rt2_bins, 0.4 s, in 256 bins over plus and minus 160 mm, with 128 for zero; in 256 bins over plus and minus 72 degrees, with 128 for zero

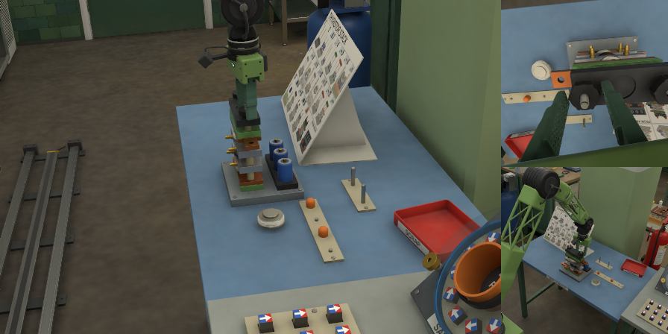R 771 -30 201, 0 0 -100, -17 99 0, 46. Base. Camera 592 -1401 793, 11 88 -46, 99 -16 -5

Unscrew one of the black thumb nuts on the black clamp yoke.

0 128 128 128 128 128 128 192 128 128 128
